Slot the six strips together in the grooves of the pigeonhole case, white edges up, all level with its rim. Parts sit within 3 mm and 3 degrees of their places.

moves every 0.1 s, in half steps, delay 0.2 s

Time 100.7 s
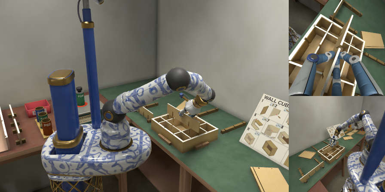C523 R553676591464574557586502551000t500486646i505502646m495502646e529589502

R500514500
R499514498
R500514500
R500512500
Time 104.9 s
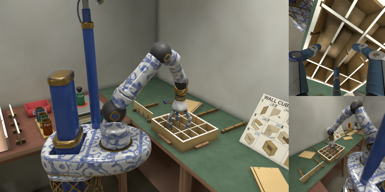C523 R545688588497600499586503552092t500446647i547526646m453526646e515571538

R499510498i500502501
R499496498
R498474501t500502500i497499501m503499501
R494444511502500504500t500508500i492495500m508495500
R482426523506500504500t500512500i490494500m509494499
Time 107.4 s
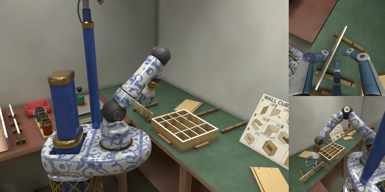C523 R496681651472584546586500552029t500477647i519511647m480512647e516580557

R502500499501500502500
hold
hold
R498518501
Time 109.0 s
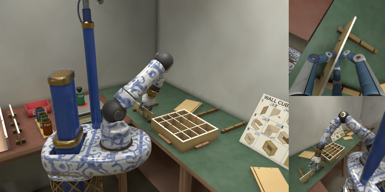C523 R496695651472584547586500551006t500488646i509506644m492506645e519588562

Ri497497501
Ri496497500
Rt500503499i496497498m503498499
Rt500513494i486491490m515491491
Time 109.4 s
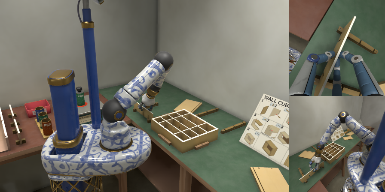C523 R496695651472584547586500551009t500486647i508505647m488507647e519587562

Rt500521488i478486481m525485482
Rt500523485i476483478m526485479
Rt500523486i475484477
hold
Rt500522487
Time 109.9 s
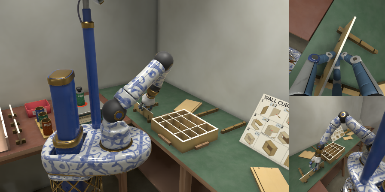C523 R496695651472584547586500551001t500488645i504504645m493504644e519588562

hold
hold
R500480500
R500458500
R499432498
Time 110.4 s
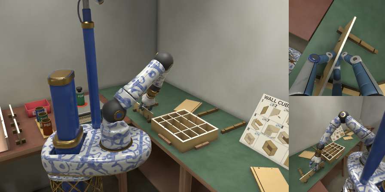C523 R496695651472584547586500552000t500489645i504504645m494505644e519588562

R503412497500502500500
R512406486500510500500
R524410475500520500500
R534440462500530500500
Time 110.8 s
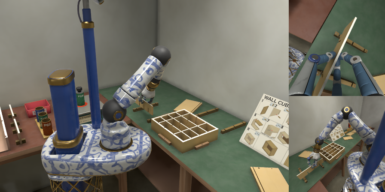C523 R497679651473584547587499550000t500489645i503504645m493505644e516580557

R541474454501536502500
R545492453501538502500
R545498453500538500500
R545500453500540500500
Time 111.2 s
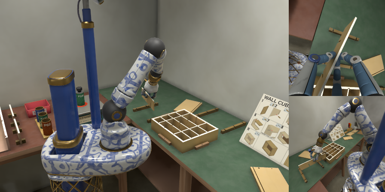C523 R504669642484584553596500529001t500489645i503504645m493505644e508568546

R545500453500540500500
R545500453500538500500
R545500453499538498500
R545498453499538498500
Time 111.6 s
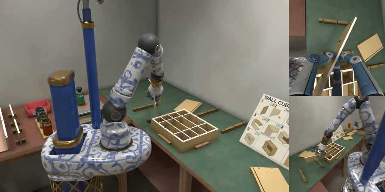C523 R514669633500583555600500501001t500489645i503504645m493505644e501562540

R545498453500538500500
R545498453500538500500
R545500453500538500500
R544500455499538498500
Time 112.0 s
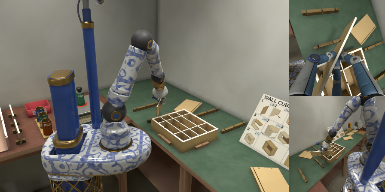C523 R525669622515583553596500473001t500489645i503504645m493505644e494558537

R546500454497540499500
R543498453498538501500
R543498453500538500500
R545500453499538498500
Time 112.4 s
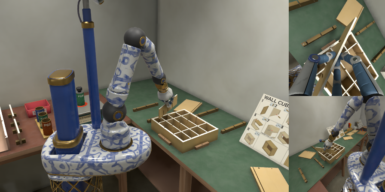C523 R535669612530583547584500446001t500489645i503504645m493505644e486556539

R545500453499540498500
R546500454499538498500
R543504458499536498500
R534516468497528499500
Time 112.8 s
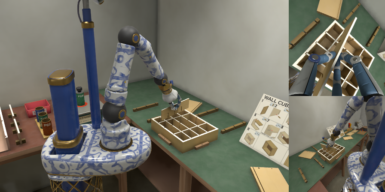C523 R544668602541583537566501425001t500489645i503504645m493505644e480555543

R521526478497518499500
R512530488
R503528497500502500500
R500518500
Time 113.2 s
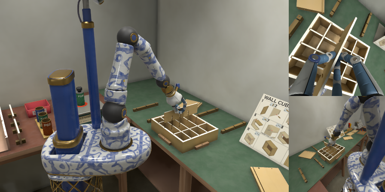C523 R551672596547583529552500415001t500489645i503505645m493505644e478556549

hold
hold
hold
R500506500499498498500
R500514500499496498500
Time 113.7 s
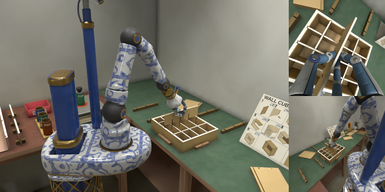C523 R551675596548583529552500414001t500489645i503504645m493505644e481558551

R500516500
R500514500502498499500
R498514501
R500514500500498500500
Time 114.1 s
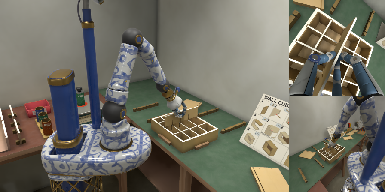C523 R551678596548583529553499415001t500489645i503504645m493505644e483558551

R500512500
R500512500
R500512500
R500508500
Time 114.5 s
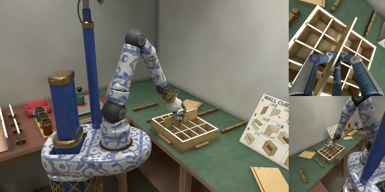C523 R551681596548583530554499416001t500489645i503505645m494505644e486559552

hold
hold
R500500500
hold
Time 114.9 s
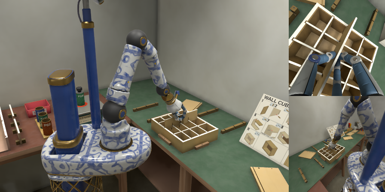C523 R551682596548583530554499416001t500489645i503505645m494505644e488560553

Rt500517490i481487484m519489486
R500502500t500506497i493495495m507496496
Rt500499500i501500500m499500500
R501496502498500505500t500499500i501500500m499500500
R502490504494502511500t500501500i499500500
R501480506491502519500t500500499i499500499
R499474509489500524500t500497499i502501499m498501499
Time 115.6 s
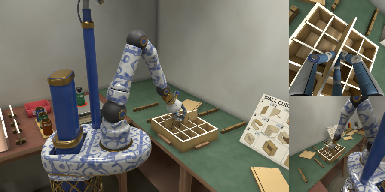C523 R551682596546584529554500416005t500486646i505506646m492506645e488560553

R500470511486500528500t500489499i514506499m490505500e490500507
R500470511484502529500t500484501i522509500m482509501
R502468510485502530500t500482501i527512499m476511500
R500470511487502530500t500482501i520510501m477512500
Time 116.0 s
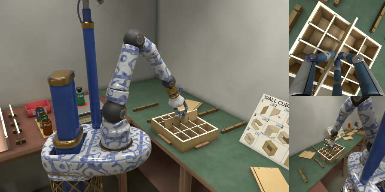C523 R551678597532592522553502415014t500482645i509508645m488509645e485560554

R500476515485500530500t500482500i515508501m483509500
R500486520486500528500t500483500i513507501m487507501
R499496522488500523500t500486500i512507501m491505501
R498506520490500517500t500493500
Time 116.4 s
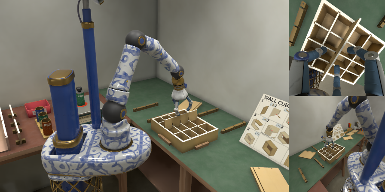C523 R550672600512599511552504415067t500459647i535520646m463522645e487562557

R497514514494500511500t500497500
R498520505i501501500
R500522500
R500522500
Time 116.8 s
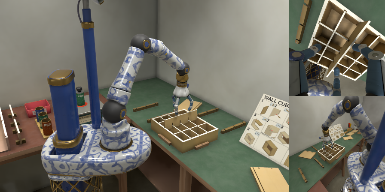C523 R549673604499600504551504414091t500446647i546527647m454526647e492567563

R500526500
R499532498
R500536500
R500536500i500499500
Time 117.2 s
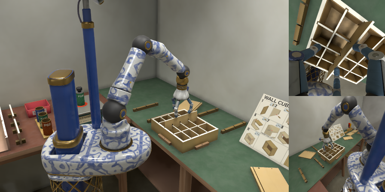C523 R549678604498600504551504414091t500446647i546527647m454526646e494569565

R500532500
R500528500
R500522500
R500516500
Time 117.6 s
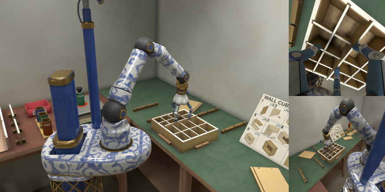C523 R549685604498600504551504414092t500446647i547527647m454527646e496572567

R500512500
R500512500
Rm500501501
hold
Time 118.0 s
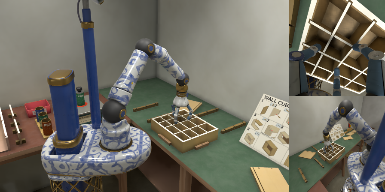C523 R549688604499600503551504414092t500446647i547527646m453527646e497573568

hold
R499512498e498506510
Re485512526
Re474516537
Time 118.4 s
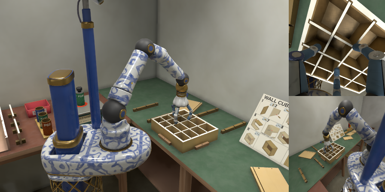C523 R549688604499600503551503414092t500446647i547527646m453527646e497573569

Rm499502502e471520543
Ri499501501e470524546
Re468530546
Re469532544
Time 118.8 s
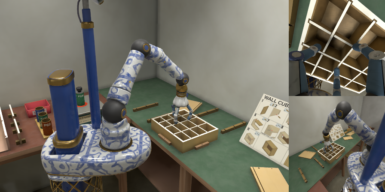C523 R549688604499600503551503414091t500446647i547526646m454526646e491576575

R500500500e475520528
R500482500m498502501
R499450498504500498500
R497420497505500496500
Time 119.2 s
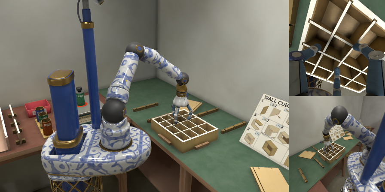C523 R549687604498600502551503414092t500446647i547527647m454527647e484581584

R491414493509500485500m500499499
R485422489513500475500m501499499
R478436485515500470500
R478454483515502470500e434446432
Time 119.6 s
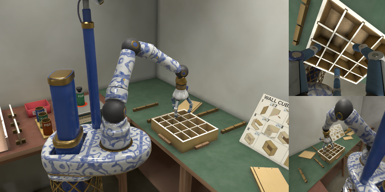C523 R549674603503600506551504414093t500446647i546527647m453528647e478573577

R480464483516502467500e441454429
R480464483516502467500
R478464483516500467500
R478466485514500468500
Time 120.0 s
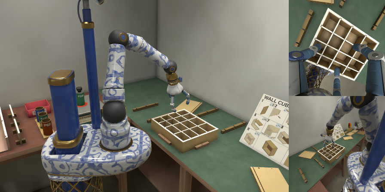C523 R545663600526595518551502414092t500446647i546527647m454527647e465560562

R482470488513500470500
R483474490513500475500
R486480493511500480500
R491486495505500487500
